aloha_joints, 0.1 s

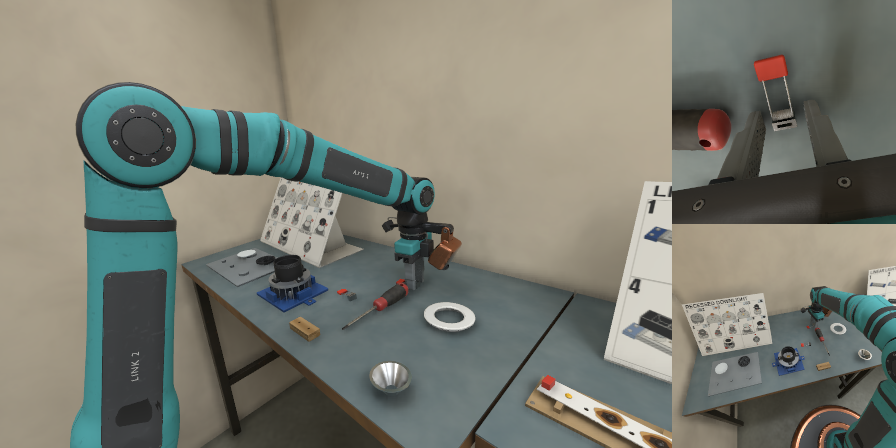R joints -3 9 105 0 66 77, 718 34 16, 0 0 -100, 96 28 0, 36. Camera 175 -485 399, 51 81 -28, 83 -55 -11
[-0.052, 0.150, 1.832, 0.000, 1.154, 1.339, 0.33]

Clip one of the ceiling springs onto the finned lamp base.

[-0.052, 0.151, 1.832, 0.000, 1.155, 1.339, 0.00]
